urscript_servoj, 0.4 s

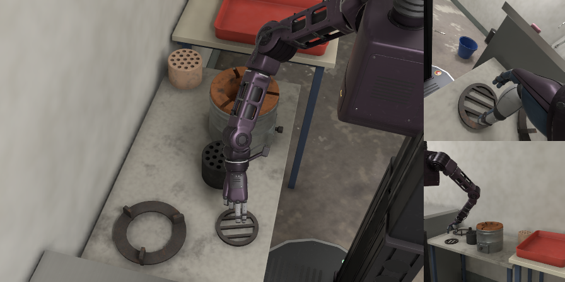R joints 50 16 -118 73 103 -20 -64, 294 44 84, -7 -1 -100, -23 97 1, 70, tips 13 -2 105, 20 80 105, 5 80 105, -9 34 55, -18 33 50. Torso joints 842. Base. Camera 180 801 1243, 17 -63 -76, -96 -28 2
servoj([0.8685, 0.2806, -2.0545, 1.2820, 1.8061, -0.3575, -1.1116])
rq_move(35)
set_thumb([0.013, -0.002, 0.105])
set_index([0.020, 0.080, 0.105])
set_middle([0.005, 0.080, 0.105])
set_ring([-0.009, 0.034, 0.055])
set_little([-0.018, 0.033, 0.050])
set_torso([0.842])
set_base([0.000, 0.000, 0.0000])

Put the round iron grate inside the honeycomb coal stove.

servoj([0.7206, 0.1504, -1.8850, 0.9546, 1.9503, -0.5619, -1.5606])
rq_move(34)
set_index([0.019, 0.081, 0.105])
set_middle([0.006, 0.081, 0.105])
set_little([-0.018, 0.033, 0.051])
set_base([0.000, 0.000, 0.0001])
